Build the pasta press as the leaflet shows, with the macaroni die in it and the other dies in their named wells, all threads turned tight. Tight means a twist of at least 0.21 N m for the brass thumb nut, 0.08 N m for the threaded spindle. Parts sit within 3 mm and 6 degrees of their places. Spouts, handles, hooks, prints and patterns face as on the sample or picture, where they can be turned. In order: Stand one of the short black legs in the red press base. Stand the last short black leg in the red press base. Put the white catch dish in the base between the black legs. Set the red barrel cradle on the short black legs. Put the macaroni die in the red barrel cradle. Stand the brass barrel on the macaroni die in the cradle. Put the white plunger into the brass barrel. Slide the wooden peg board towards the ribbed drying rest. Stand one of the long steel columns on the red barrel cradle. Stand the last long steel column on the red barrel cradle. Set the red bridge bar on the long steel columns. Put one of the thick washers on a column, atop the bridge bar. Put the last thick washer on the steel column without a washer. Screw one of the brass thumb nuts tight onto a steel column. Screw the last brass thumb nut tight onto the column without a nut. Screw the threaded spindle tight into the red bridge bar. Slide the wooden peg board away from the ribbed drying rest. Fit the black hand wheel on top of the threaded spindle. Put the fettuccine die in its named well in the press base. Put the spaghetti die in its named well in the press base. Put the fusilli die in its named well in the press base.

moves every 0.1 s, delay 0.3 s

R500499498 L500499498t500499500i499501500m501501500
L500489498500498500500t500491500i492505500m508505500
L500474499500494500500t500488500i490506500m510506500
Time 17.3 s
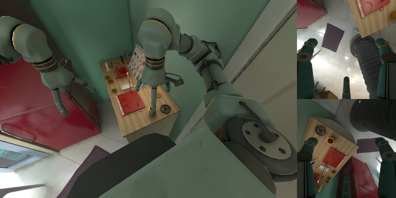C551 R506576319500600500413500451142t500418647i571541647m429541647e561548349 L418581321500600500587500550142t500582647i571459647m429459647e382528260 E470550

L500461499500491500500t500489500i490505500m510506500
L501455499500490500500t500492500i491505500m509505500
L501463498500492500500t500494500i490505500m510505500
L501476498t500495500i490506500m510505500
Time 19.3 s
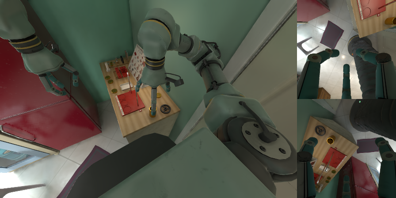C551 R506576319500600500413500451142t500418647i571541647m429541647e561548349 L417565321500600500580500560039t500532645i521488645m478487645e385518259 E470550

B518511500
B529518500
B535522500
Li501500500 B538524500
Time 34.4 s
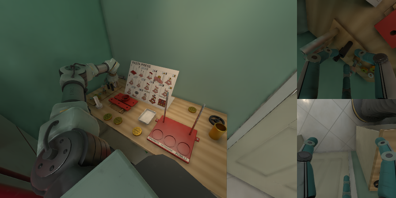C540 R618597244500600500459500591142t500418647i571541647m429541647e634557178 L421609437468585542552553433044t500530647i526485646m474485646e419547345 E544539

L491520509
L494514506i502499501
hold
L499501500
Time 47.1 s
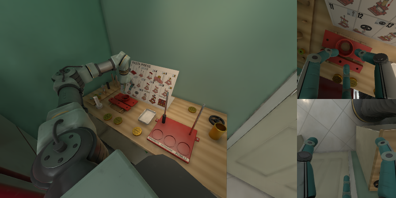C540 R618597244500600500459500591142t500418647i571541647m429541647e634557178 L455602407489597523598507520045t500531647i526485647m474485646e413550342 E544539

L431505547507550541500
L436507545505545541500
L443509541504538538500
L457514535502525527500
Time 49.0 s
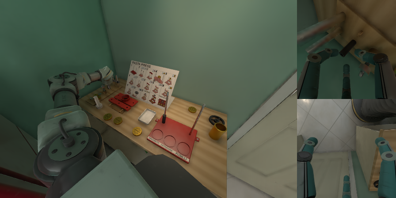C540 R618597244500600500459500591142t500418647i571541647m429541647e634557178 L409610442466570563532572438045t500531647i526485647m474485646e409554338 E544539

L492514512501500500500t500495498i494503498m505503498
L489519516t500498500i499501500m501501500
L490518516t500495498i494504498m506503498
L493512511t500501501i502499501m499499501
hold
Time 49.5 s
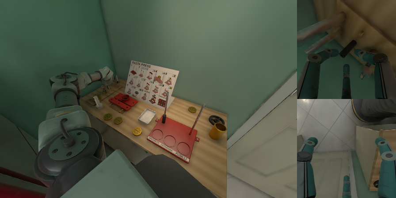C540 R618597244500600500459500591142t500418647i571541647m429541647e634557179 L408612444466570564532572438043t500529647i525485647m475485646e411555340 E544539

Lt500502501i503498501
hold
hold
hold
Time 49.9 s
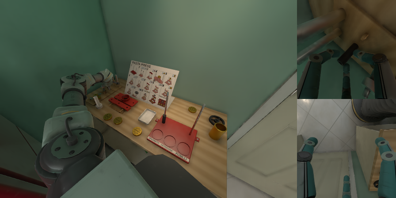C540 R618597244500600500459500591142t500418647i571541647m429541647e634557178 L405617448466569564532572439039t500528646i523487646m477486646e416558343 E544539

Li490506502m510506502
Li485509497m515509497
Li484509496m516509496
Li482510492m518511492
Li480510489m520510489
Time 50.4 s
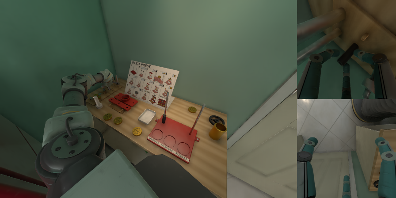C540 R618597244500600500459500591142t500418647i571541647m429541647e634557178 L405618449466569564532572439036t500528647i522488648m479488648e416558343 E544539

Li479508488m520509489
Lm520506489
Li480505489
Li480504490
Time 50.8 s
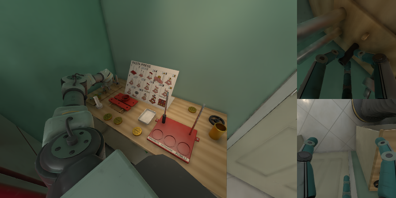C540 R618597244500600500459500591142t500418647i571541647m429541647e634557179 L405617449466569564532573439024t500528647i516495646m485495646e416558343 E544539

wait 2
L500484498
L502467498
L513449493
L529441487500501499500
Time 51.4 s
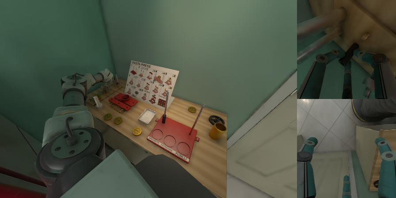C540 R618597244500600500459500591142t500418647i571541647m429541647e634557179 L405617449466569564532573439024t500528647i515496646m485496646e416558343 E544539

L549448479500502500500
L564458473500503500500
L574468469500504500500e501491501
Re501499501 L578473467500504500500e507491505
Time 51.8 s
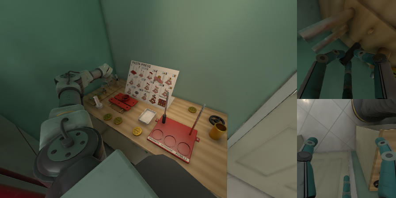C540 R618597244500600500459500591142t500418647i571541647m429541647e634557178 L409605447467569564532572438024t500528647i515497645m485497646e413554341 E544539

L580474466500504500500
L580475465500504500500
Re501500501 L578475464500504499500e524486515
L576475462e528479516
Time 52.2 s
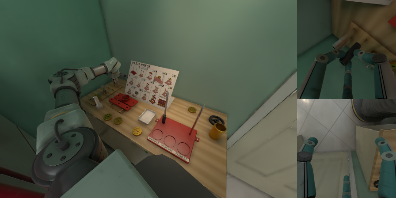C540 R618597244500600500459500591142t500418647i571541647m429541647e634557178 L430595439469569565530572437024t500528647i515497645m485497646e411551340 E544539

L574475458500504500500e530470515
L572474454499504500500e533468515
L570474450499504500500e536466514
L568474448499504500500e539467513
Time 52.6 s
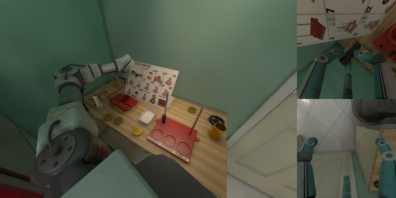C540 R618597244500600500459500591142t500418647i571541647m429541647e634557178 L455587428473570566527572436024t500528647i515497645m485497646e417547344 E544539

L568475446500504500500e543462511
L567475445500504500500e549462510
L567474445500504500500e555461508
L567474444499504500500e560458504
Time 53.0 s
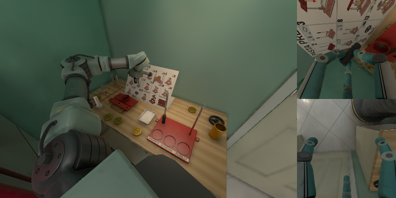C540 R618597244500600500459500591142t500418647i571541647m429541647e634557178 L478580413476570567524571434024t500528647i515497645m485497646e427537348 E544539

L567475444500504500500e564458500
L566475444500504500500e567457494
L564475442500504500500e567458489
L562475440500504500500
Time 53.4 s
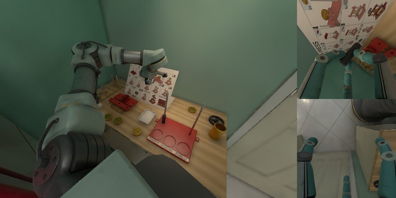C540 R618597244500600500459500591142t500418647i571541647m429541647e634557178 L500572396479570568521572433024t500528647i515497645m485497646e442525351 E544539

L559475436499505500500
L556475434e565466475
L553476431499504500500e564467470
L551476430500504500500e563471467
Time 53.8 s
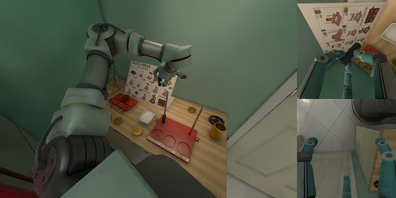C540 R618597244500600500459500591142t500418647i571541647m429541647e633557178 L521564379482570569518572433024t500528647i515497645m485497646e463511348 E544539

L550476429500504500500
L549477428500504499500
L548477429500504499500
L546478431500504500500
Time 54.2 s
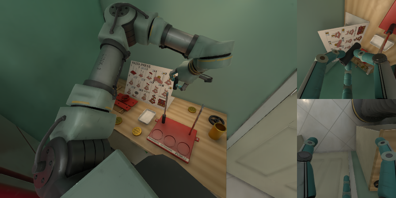C540 R618597244500600500459500591142t500418647i571541647m429541647e633557178 L539557358485570570515572432024t500528647i515497645m485497646e483500339 E544539

L536491445500504500500
L524506462e535506481
L512512480
hold
